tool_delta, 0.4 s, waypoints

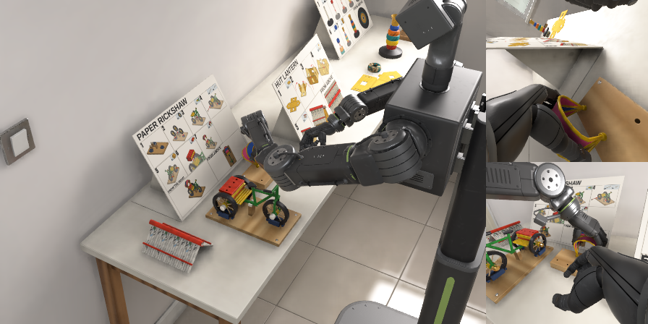R 207 1096 1483, -25 74 -62, -92 0 38, 18, tips 13 18 104, 13 61 105, 5 37 62, -8 34 56, -18 33 49. L 49 1136 1563, -24 96 14, -50 0 -86, 72, tips 13 7 104, 17 -77 105, 3 -79 105, -10 -77 102, -23 -71 92. Base. Camera 1984, 0 60 80, 100 0 0

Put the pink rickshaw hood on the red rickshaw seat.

R500500500500500500499t500500500i500500500m500500500r500500500l500500500 L495501484500500500485t500487502i500509500m500507500r500502500l500499500 B500500500
